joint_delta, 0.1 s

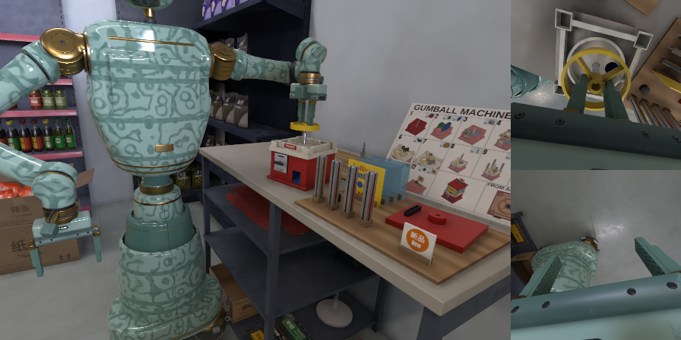R joints 33 54 -64 104 73 -85 73, 359 -293 706, 0 0 -100, 0 -100 0, 110. L joints 57 80 -42 120 133 -125 3, 380 396 1016, 0 0 -100, 98 20 0, 24. Torso joints 324. Base. Camera 1113 -237 1143, -82 50 -29, 52 86 3

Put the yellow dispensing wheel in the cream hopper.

L490500500500485513491477 B500500500
